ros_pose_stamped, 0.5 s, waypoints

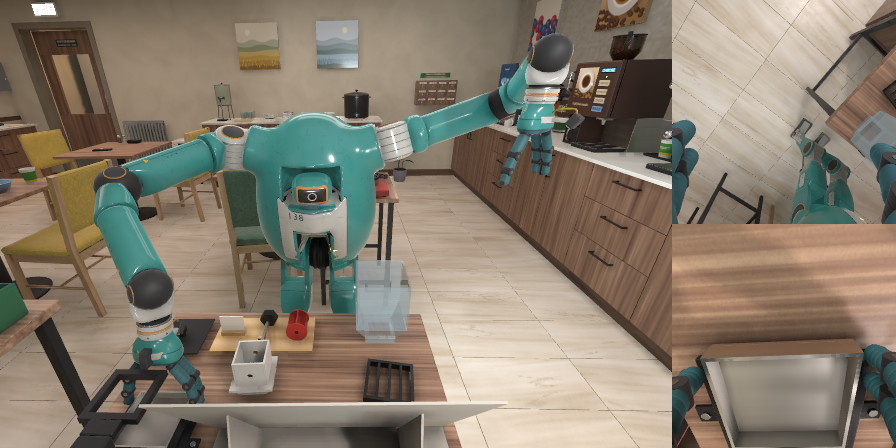R 560 -269 30, 19 -4 -98, 2 100 -3, 121, tips 0 -70 145, 12 68 147, -12 69 147. L 283 494 404, 0 0 -100, 58 -82 0, 126, tips 0 75 145, 12 -74 147, -12 -74 147. Base. Camera 999 91 601, -91 -3 -41, -2 100 -2
right_pose: {position: {x: 0.5598, y: -0.2693, z: 0.0295}, orientation: {x: 0.009, y: 0.995, z: -0.018, w: 0.097}}
right_gripper: {position: 0.1213}
right_thumb: {thumb_x: 0.0000, thumb_y: -0.0697, thumb_z: 0.1454}
right_index: {index_x: 0.0115, index_y: 0.0679, index_z: 0.1470}
right_middle: {middle_x: -0.0115, middle_y: 0.0693, middle_z: 0.1467}
left_pose: {position: {x: 0.2825, y: 0.4937, z: 0.4042}, orientation: {x: 0.953, y: 0.302, z: 0.001, w: 0.000}}
left_gripper: {position: 0.1261}
left_thumb: {thumb_x: 0.0000, thumb_y: 0.0751, thumb_z: 0.1454}
left_index: {index_x: 0.0115, index_y: -0.0740, index_z: 0.1466}
left_middle: {middle_x: -0.0115, middle_y: -0.0740, middle_z: 0.1466}
base: {forward: 0.0000, left: 0.0000, turn_left: 0.000}

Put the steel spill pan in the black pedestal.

right_pose: {position: {x: 0.5295, y: -0.2477, z: 0.0305}, orientation: {x: 0.005, y: 0.998, z: -0.010, w: 0.070}}
right_gripper: {position: 0.1195}
right_thumb: {thumb_x: 0.0000, thumb_y: -0.0687, thumb_z: 0.1454}
right_index: {index_x: 0.0115, index_y: 0.0678, index_z: 0.1471}
right_middle: {middle_x: -0.0115, middle_y: 0.0687, middle_z: 0.1469}
